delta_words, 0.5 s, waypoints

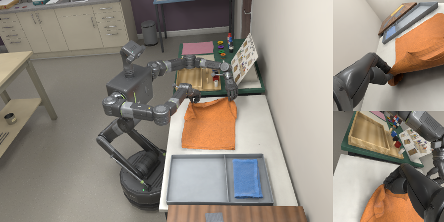R 31 1202 1632, -4 99 9, 58 -5 82, 0, tips 14 43 125, 22 51 126, 2 52 126, -13 47 122, -28 49 109. L 292 1200 1607, 2 97 -24, -10 24 96, 0, tips 15 -39 125, 22 -51 126, 5 -49 126, -13 -47 121, -27 -49 110. Base. Camera 1305, -8 61 79, 99 13 0

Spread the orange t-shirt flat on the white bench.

R right 5 down 47 away 44 tipaway 1 cw 1 tipleft 1t506536480i496478489m503488493 L right 5 down 46 away 44 tipaway 2 cw 1t504464481i497520490m500512493r500500500l500500500 B500500500
